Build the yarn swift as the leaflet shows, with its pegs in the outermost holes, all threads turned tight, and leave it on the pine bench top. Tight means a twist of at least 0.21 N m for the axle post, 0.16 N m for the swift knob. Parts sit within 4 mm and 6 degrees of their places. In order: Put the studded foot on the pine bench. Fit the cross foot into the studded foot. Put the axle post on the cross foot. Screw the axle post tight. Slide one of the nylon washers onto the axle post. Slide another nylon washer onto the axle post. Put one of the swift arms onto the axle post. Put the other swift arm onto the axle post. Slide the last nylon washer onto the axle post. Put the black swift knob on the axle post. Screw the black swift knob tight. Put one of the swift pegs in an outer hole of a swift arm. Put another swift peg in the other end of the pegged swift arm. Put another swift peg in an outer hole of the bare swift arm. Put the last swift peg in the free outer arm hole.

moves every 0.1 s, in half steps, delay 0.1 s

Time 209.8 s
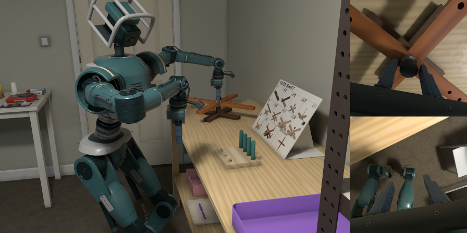C517 R499626567500600501497501400058e464572500 L560641762500600500494500400042e488569748

L500500500500378500500
L500500500499378498500
L500500500499380498500
L500500500499378498500e499506503
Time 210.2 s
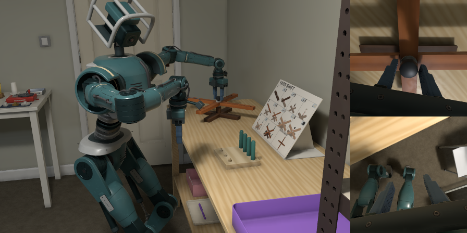C517 R499626567500600501497501400058e464572500 L560641762500600500573500432042e488568747

L500500500498378501500
L502500499498378501500
L500500500500380500500
L500500500500380500500
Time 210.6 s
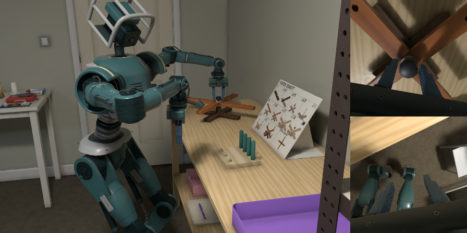C517 R499626567500600501497501400058e464572500 L560641762500600500599500512042e488569748

L500500500499378498500
L500500500499376498500
L500500500500380500500
L500500500500404500460
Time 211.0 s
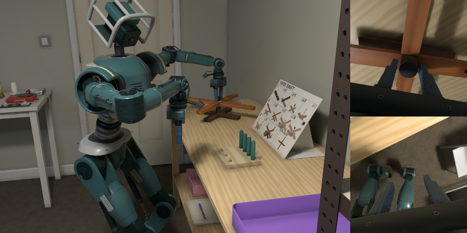C517 R499626567500600501497501400058e464572500 L560641762500600500555500583042e488569747

L500500500500450500460
L500500500500486500460
hold
hold
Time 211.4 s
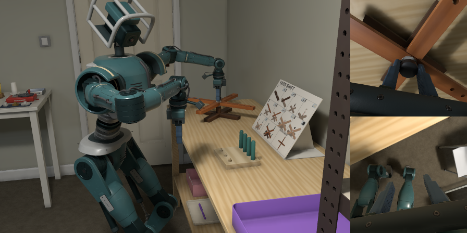C517 R499626567500600501497501400058e464572500 L560641762500600501526500597032e488568747

hold
L500500500500526500500
L500500500500572500500
L500500500500606500500
L500500500500620500500
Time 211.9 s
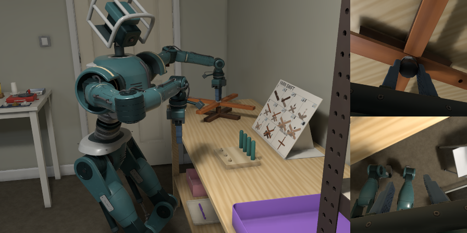C517 R499626567500600501497501400058e464572500 L560641762500600500555500583032e488568747

L500502500500622500500
L500502500500624500500
L500502500502624499500
L500502500502622499500
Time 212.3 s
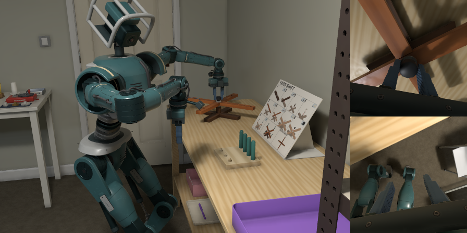C517 R499626567500600501497501400058e464572500 L560641762500600500599500512032e488568747

L500502500503622501500
L500502500502624499500
L500502500500622500500
L500502500501620502500
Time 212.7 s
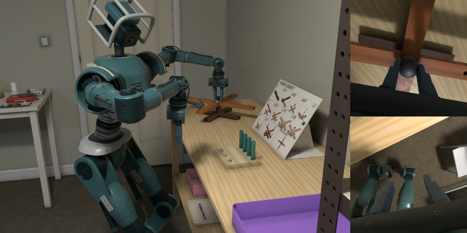C517 R499626567500600501497501400058e464572500 L560641762501600500573499432032e488568747

L500502500503622501500
L500502500502622499500
L500502500502622499500e496506502
L500502500503622501500
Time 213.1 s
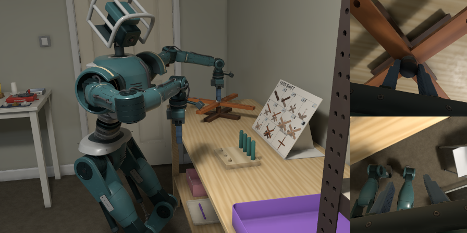C517 R499626567500600501497501400058e464572500 L560641762500600499495499400032e488569747

L500502500503622501500
L500502500502622499500
L500502500502624499500
L500502500502624499500
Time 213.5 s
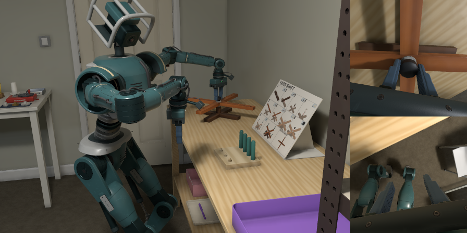C517 R499626567500600501497501400058e464572500 L560641762499600499420499440032e489570747

L500502500502622499500
L500502500502622499500
L500502500501622497500
L500502500501620497500
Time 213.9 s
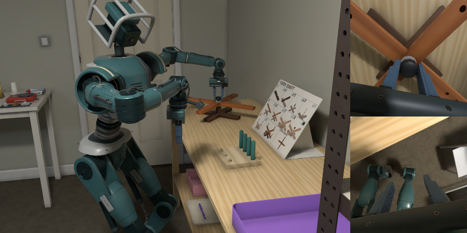C517 R499626567500600501497501400058e464572500 L560641762499600500402499522032e489570747

L500502500501622497500
L500502500499622498500
L500502500500598500500
L500502500500550500500
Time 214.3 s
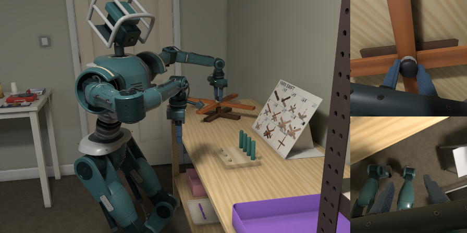C517 R499626567500600501497501400058e464572500 L560641762499600500453499588032e488570747

hold
hold
L500502500499500498510
hold
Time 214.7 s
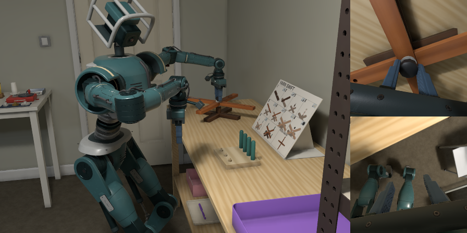C517 R499626567500600501497501400058e464572500 L560641762500600501464499593032e488569747

hold
hold
L500498500500492500500
L500498500500450500500
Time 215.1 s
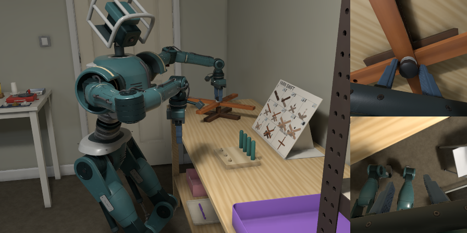C517 R499626567500600501497501400058e464572500 L560642762500600500464500593042e488569748

L500498500500406500500
L500500500498384501500
L500500500498378501500e500506500
L500500500500374500500
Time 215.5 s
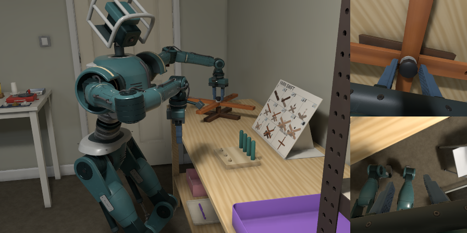C517 R499626567500600501497501400058e464572500 L560641762500600500415500552042e488569748

L500498500500378500500
L500498500500376500500
L500500500500376500500
L500500500499376498500
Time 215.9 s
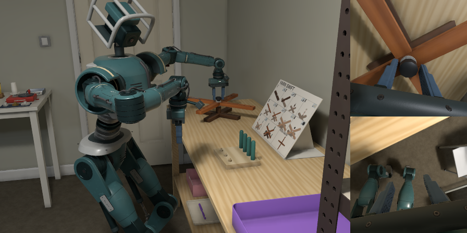C517 R499626567500600501497501400058e464573500 L560641762500600500405500467042e488570748

L500500500499378498500
L500500500498376501500
L500500500498376501500
L500500500500376500500
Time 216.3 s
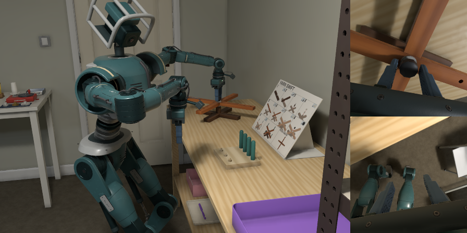C517 R499626567500600501497501400058e464573500 L560641762500600500465500406042e488569747

L500500500500378500500
L500500500499376498500
L500502500499376498500e496502502
L500500500500376500500
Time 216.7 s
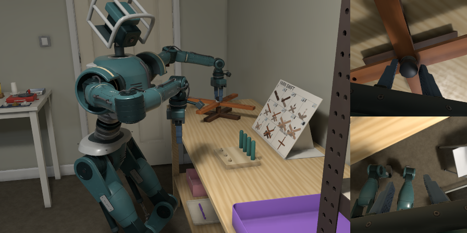C517 R499626567500600501497501400058e464573500 L560641762500600500549500413042e488569747

L502500499497376499500
L500500500497376499500
L500500500500386500460
L500500500500424500460
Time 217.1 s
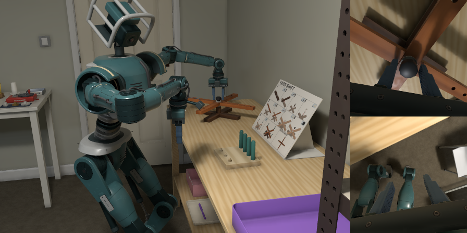C517 R499626567500600501497501400058e464572500 L560641762500600500598500483041e488569747

L500500500500470500464
hold
L500500500500508500500
L500502500500548500500
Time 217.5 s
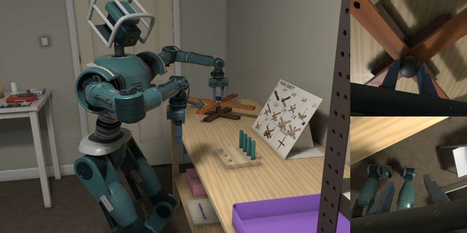C517 R499626567500600501497501400058e464572500 L560641762500600500600500505033e488569747

L500502500500590500500
L500502500500612500500
L500502500500618500500
L500504500502618499500
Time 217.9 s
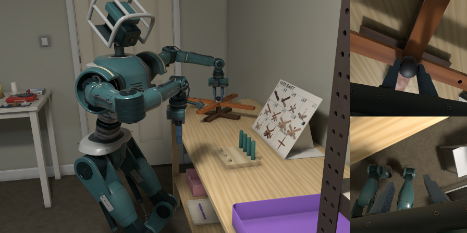C517 R499626567500600501497501400058e464572500 L560641762500600499584500446033e488569747

L500504500502618499500
L500504500501618502500
L500504500501618502500
L500504500502618499500
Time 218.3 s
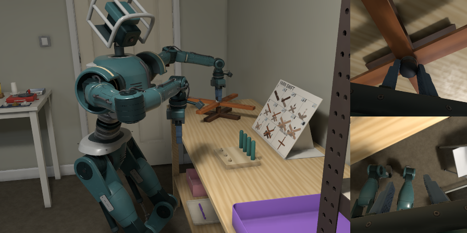C517 R499626567500600501497501400058e464572500 L560641762500600499516499401033e489569747

L500504500502610499500
L500504500503572501500
hold
hold
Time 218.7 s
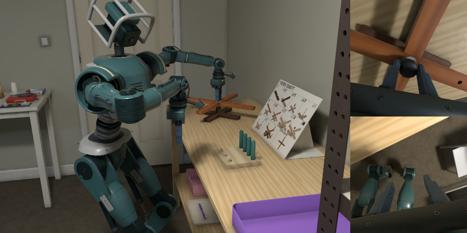C517 R499626567500600501497501400058e464572500 L560641762500600499455499411033e489569747

hold
L500504500502508499500
L500504500502524499500
L500504500502534499500
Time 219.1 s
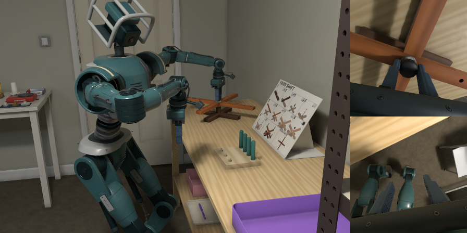C517 R499626567500600501497501400058e464572500 L560641762500600499451499413033e489569747

L500506500502538499500
L500506500502538499500
L500506500502540499500
L500506500500534500500
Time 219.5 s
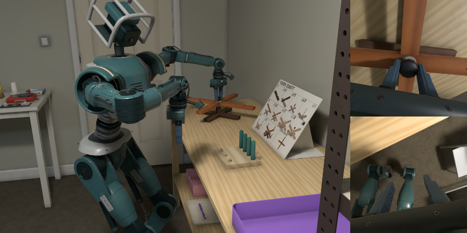C517 R499626567500600501497501400058e464572500 L560641762500600500429500429033e489569747

L500500500500498500500
hold
hold
hold
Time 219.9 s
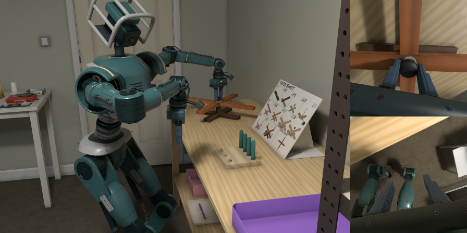C517 R499626567500600501497501400058e464572500 L560641762500600499427500432033e488569747

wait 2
L500504500500504500500
L500508500500514500500
L500512500500520500500
L500512500500524500500
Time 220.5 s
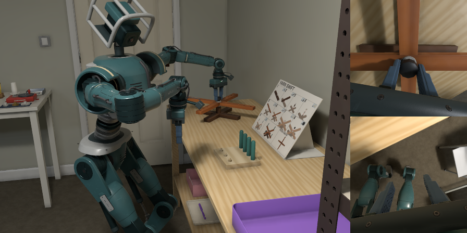C517 R499626567500600501497501400058e464572500 L560641762500600499423500436033e489569747

L500512500500524500500
L500512500500524500500
L500512500501524502500
L500512500501526502500
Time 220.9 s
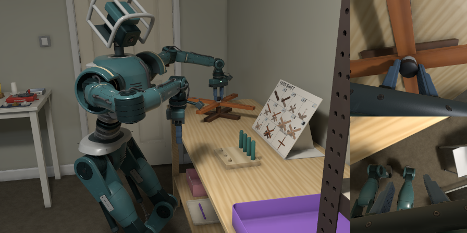C517 R499626567500600501497501400058e464572500 L560641762500600499415500448033e489569747

L500512500501520502500
hold
hold
hold
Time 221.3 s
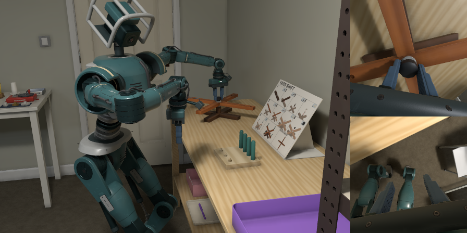C517 R499626567500600501497501400058e464572500 L560641762500600500410500456033e489569747

L500512500500508500500
L500512500500514500500
L500512500500518500500
L500510500501520502500
L500510500501516502500
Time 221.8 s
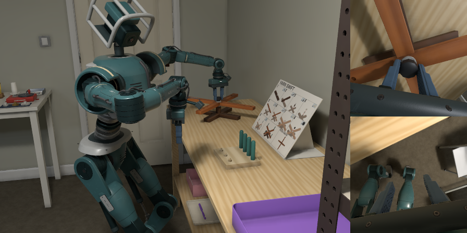C517 R499626567500600501497501400058e464572500 L560641762500600500408500461033e489569747

hold
hold
L500510500500506500500
L500510500500512500500
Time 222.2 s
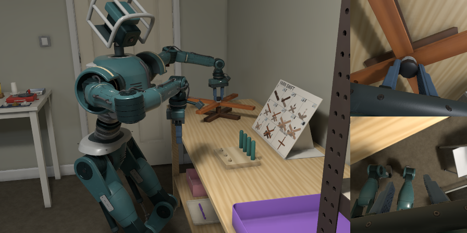C517 R499626567500600501497501400058e464572500 L560642762500600500406500467033e489569747

L500512500500516500500
L500512500498520501500
L500510500499518503500
L500510500501512502500
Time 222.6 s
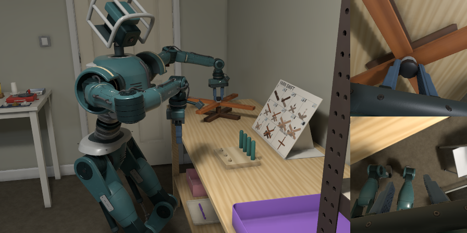C517 R499626567500600501497501400058e464572500 L560642762500600499403500475033e489569747

hold
hold
L500510500500504500500
L500510500500510500500
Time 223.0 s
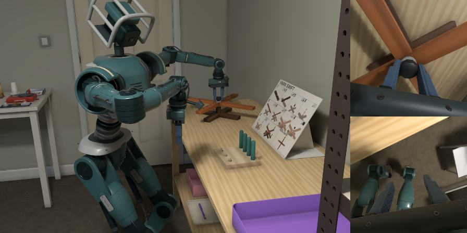C517 R499626567500600501497501400058e464572500 L560642762500600500402500479032e489569747

L500512500500518500500
L500512500500520500500
L500510500501518502500
hold
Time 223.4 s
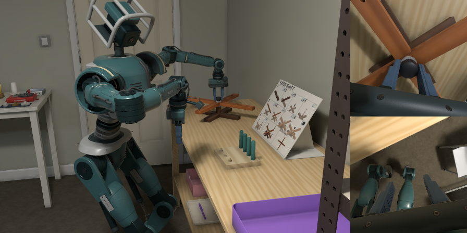C517 R499626567500600501497501400058e464572500 L560642762501600500401501488032e489569747

L500510500499508503500
hold
hold
L501502502500500500500
hold
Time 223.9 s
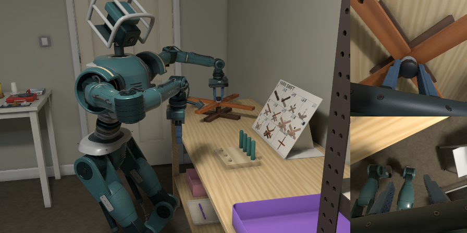C517 R499626567500600501497501400058e464572500 L560642762500600500400500491032e489569747

hold
hold
L501502502500500500520
hold
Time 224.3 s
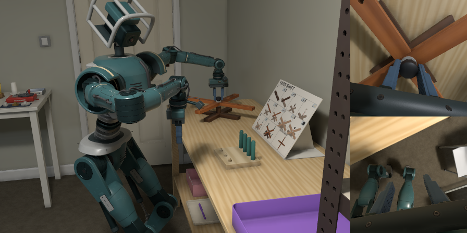C517 R499626567500600501497501400058e464572500 L560642762500600499400500490034e489569747

hold
hold
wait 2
L499498498500502500500
L499494498500504500500
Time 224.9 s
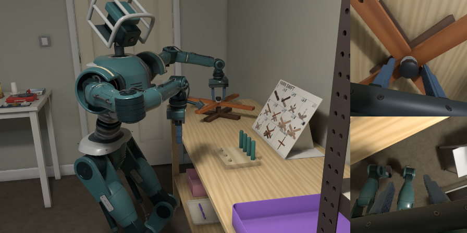C517 R499626567500600501497501400058e464572500 L560642762500600499400500491052e489569747

L499482498
L501472497500502500488
L501462486500500500500
L502458465
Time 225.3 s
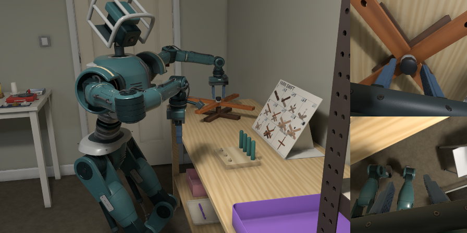C517 R499626567500600501497501400058e464572500 L560638761500600500400500493044e488568748

L505470427500498500500
L508486392
L511498372500498500500
L512498369500496500500
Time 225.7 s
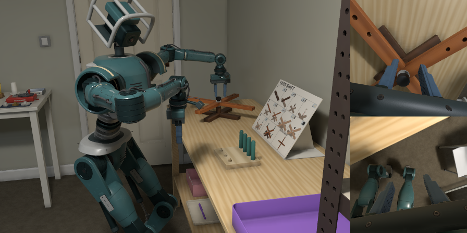C517 R499626567500600501497501400058e464572500 L562633744500600500400500492040e487567748

L509498371
L509498371498496501500
L510498370
L510496370
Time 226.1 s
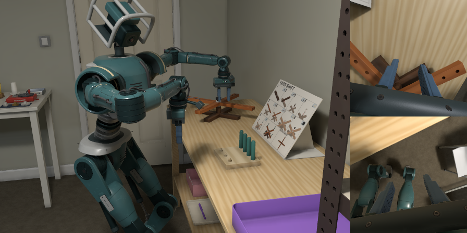C517 R499626567500600501497501400058e464572500 L563632717500600500401500489040e492571746

L510496373500496500500
L509498371
L510498368e577548448
L511498372498498501500
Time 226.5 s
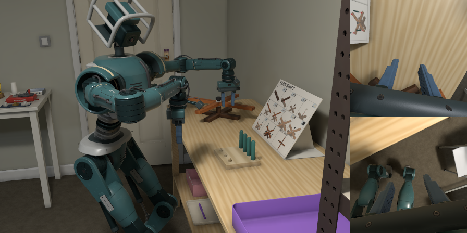C517 R499626567500600501497501400058e464572500 L565631690500600500401500487040e505582740

L510496370498496501500
L509498371
L510498370500498500500
L510498370500498500500
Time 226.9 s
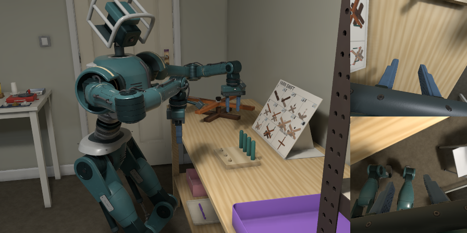C517 R499626567500600501497501400058e464572500 L567631664500600500401500485040e521591725

L509498371500496500500e562502404
L509498371e555490403
L510502373e548480402
L509512380498498501500e535492404
